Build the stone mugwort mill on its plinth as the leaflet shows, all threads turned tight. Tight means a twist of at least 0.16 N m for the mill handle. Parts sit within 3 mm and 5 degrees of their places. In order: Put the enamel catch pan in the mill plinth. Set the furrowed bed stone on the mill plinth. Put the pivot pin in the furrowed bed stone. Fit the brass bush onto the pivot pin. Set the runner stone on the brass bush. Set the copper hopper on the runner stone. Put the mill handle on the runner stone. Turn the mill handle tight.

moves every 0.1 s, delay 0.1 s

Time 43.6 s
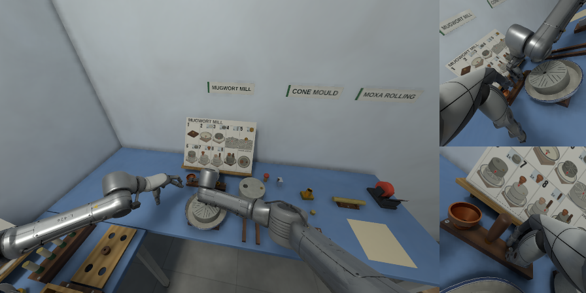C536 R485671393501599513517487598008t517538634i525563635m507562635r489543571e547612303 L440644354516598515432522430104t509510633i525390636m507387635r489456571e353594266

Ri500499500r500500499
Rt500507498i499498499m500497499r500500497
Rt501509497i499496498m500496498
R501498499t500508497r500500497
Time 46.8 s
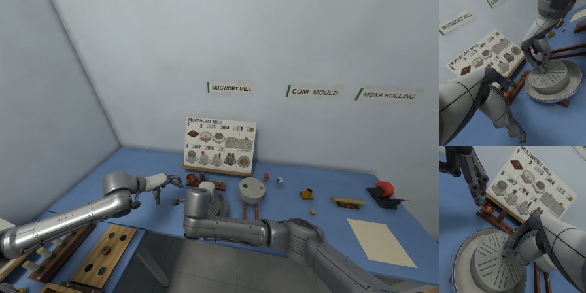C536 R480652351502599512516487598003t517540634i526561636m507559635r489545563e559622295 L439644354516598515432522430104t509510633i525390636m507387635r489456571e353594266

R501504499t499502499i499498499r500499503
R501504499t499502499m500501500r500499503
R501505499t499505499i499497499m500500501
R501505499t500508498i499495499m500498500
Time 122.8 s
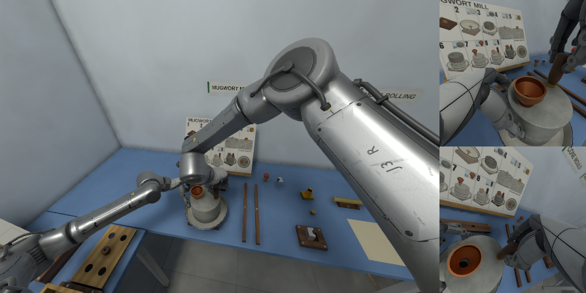C536 R493629349500600500570500571024t515529634i526570636m507570636r489544571e532517313 L468653358557579477458503409098t509507634i526391635m507395635r489456571e371615279

R501499499500503500500t502519494i498491497m500492496r500500497 Lm500505500
R501499498500505500500t503532488i498484494m499485493 Lm500505500
R501499498500508500500t503531488i498483494r500500497 Lm500505500
R501498499500515500500t503530488r500500497 Lm500505500
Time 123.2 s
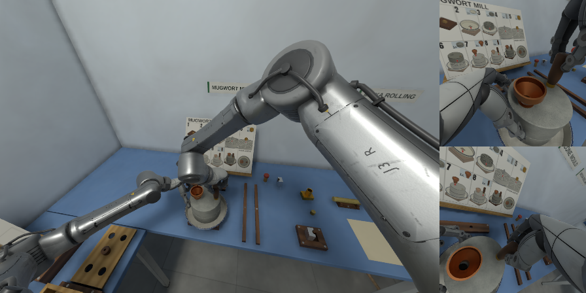C536 R493629349500600500576499565019t516532633i526568635m506566634r489544568e530518313 L468653358557579477458503409095t509507634i526391635m507402635r489456571e371615279

R501498499500525500500t503530489r500500497 Lm500505500
R501499499500537500500t502528489m500489495r500501497 Lm500505500
R501499499500547500500t502526491i497485495m500490496r500501497e492529506 Lm500505500
R501499499500552501500t501523492i497486496m500491497r500501497 Lt500496501i500503501m500502500
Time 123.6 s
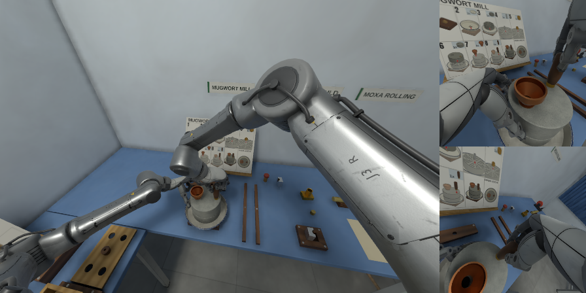C536 R493629349501600500596499528018t516533633i527568635m506566634r489544564e528523314 L468653358557579477458503409092t509507634i526391635m507406635r489456571e371615279

R501499499500552501500t501521493i497487496m500492497r500501497 Lt500492501i500505501m500503499r500500498
R502499499500552500500t501518494i497488496m500493497 Lt500493502r500500497
R502499498500552500500t500516495i498490497m501494498r500501498 Lt500494501r500500497
R501499498501552500500t500515496m501495498r500501499e512529507 Lt500495500m500503500r500500498
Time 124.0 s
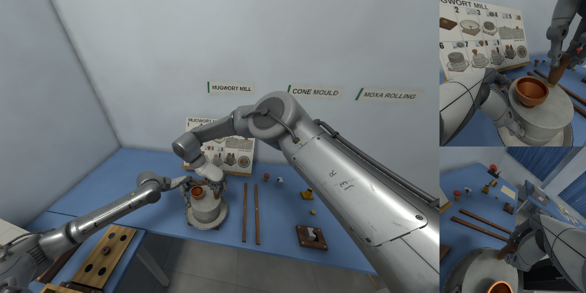C536 R493629349501600500588499453019t516532633i526568635m506566634r489546561e528536317 L468653358557579477458503409087t510504635i526394636m507408635r489456569e371615279

R502499498501552500500t500515496 Lt499495500r500499498
R502500499500552501500t500515496m500495498 Lt499496500i500502500
R502500499500553501500t500515496 Lt499495500i500503500m500503500
R502500499500553501500t500515496e538506506 Lt499496500i500503500
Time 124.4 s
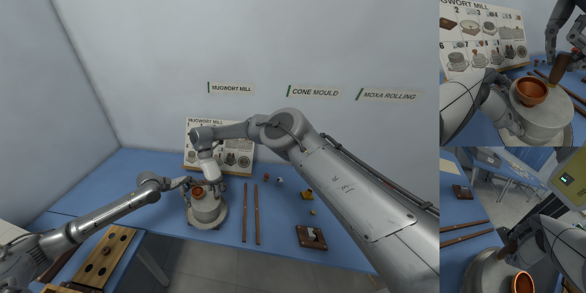C536 R493630349501600500520500402020t515532634i526568635m507566634r489546560e541547321 L468653358557579477458504409084t510502634i525395636m507409635r489455566e371615279

R501499498500553501500t500516495 Lt499495501i500503501m500504500
R501499498501553501500t500516495 Lt499494501i500504501
R501500499500553501500t500516495 Lt499494501
R501499499500553501500t500517495 Lt499494500i500503500
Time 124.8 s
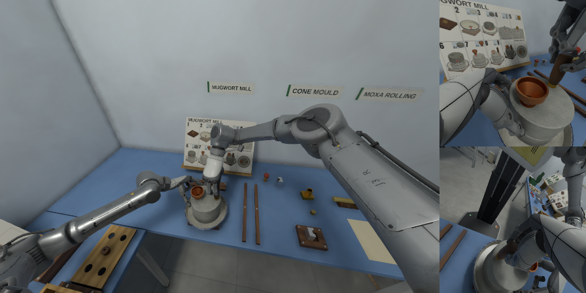C536 R492629349501600500453500412019t516532634i526568635m507566634r489546560e556545322 L468653358557579477458504409082t510502635i525396636m506411635r489455566e371614279

R501499498501553501500t500518494i497489496m500494498 Lt499494500
R501500498501552501500t500518494 Lt498494500
R500499498501552501500t501519494 Lt498494500
R500499498501553501500t501521494 Lt498493500i500503500m500503499
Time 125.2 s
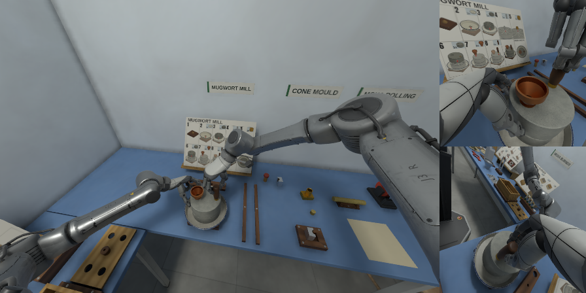C536 R492629349501600499404501471020t515531634i525568635m507566634r489546560e576538319 L467653358557579477458504409082t510502634i525396636m506411635r489455566e370614279

R500499498501553501500t501522493i498489497 Lt498493500
R499499498501552501500t501522493 Lt498493501
R499499498501552501500t501522493 Lt498493501m501503500
R499500498501552500500t501522493e450462495 Lt498493501
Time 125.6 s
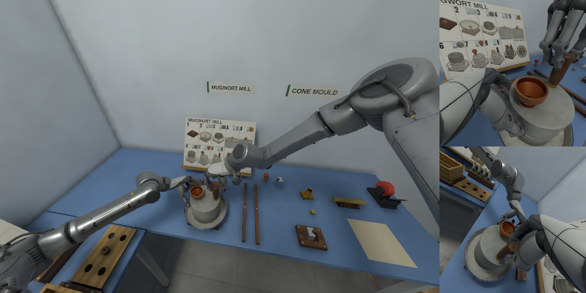C536 R492629349500600499412500547020t515531634i525567635m507565634r489546560e576523316 L467653358557579477458504409081t510502634i525397635m506411635r489455566e370614279

R499500499501551500500t501521493e450474496 Lt497493500
R501500499502544499500t501520494i499492497m500497499e464490499 Lt497493501
R501500498502534499500t500520494m500498499e480502502 Lt497493501
R501500498501519499500t500519494 Lt497494501
